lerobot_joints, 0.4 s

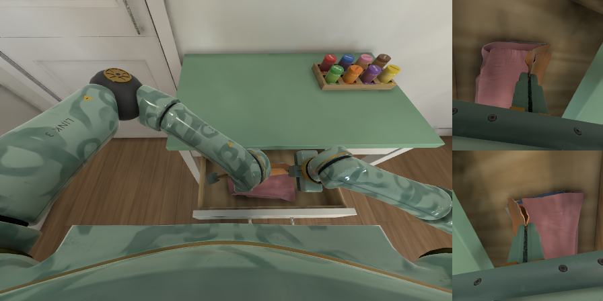R joints 27 57 -53 143 67 -111 14, 336 -228 791, 29 0 -96, -96 -2 -29, 2. L joints 90 -2 -114 113 86 -99 65, 337 -45 786, 30 1 -96, 96 2 30, 2. Torso joints 269. Base. Head 0 62. Camera 159 0 1284, 47 0 -88, 0 -100 0
{"right_j1.pos": 27.4, "right_j2.pos": 57.4, "right_j3.pos": -53.1, "right_j4.pos": 143.0, "right_j5.pos": 66.7, "right_j6.pos": -111.5, "right_j7.pos": 14.1, "right_grip.pos": 2, "left_j1.pos": 89.7, "left_j2.pos": -2.2, "left_j3.pos": -113.9, "left_j4.pos": 112.7, "left_j5.pos": 86.2, "left_j6.pos": -99.5, "left_j7.pos": 64.9, "left_grip.pos": 2, "t1.pos": 268.9, "forward.pos": 0.0, "left.pos": 0.0, "turn_left.pos": 0.0, "pan.pos": 0.0, "tilt.pos": 61.9}

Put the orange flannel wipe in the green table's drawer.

{"right_j1.pos": 25.6, "right_j2.pos": 57.0, "right_j3.pos": -54.8, "right_j4.pos": 140.8, "right_j5.pos": 68.3, "right_j6.pos": -110.8, "right_j7.pos": 13.6, "right_grip.pos": 0, "left_j1.pos": 86.2, "left_j2.pos": -1.9, "left_j3.pos": -114.3, "left_j4.pos": 111.1, "left_j5.pos": 86.5, "left_j6.pos": -96.5, "left_j7.pos": 61.9, "left_grip.pos": 0, "t1.pos": 268.9, "forward.pos": 0.0, "left.pos": 0.0, "turn_left.pos": 0.0, "pan.pos": 0.0, "tilt.pos": 61.9}
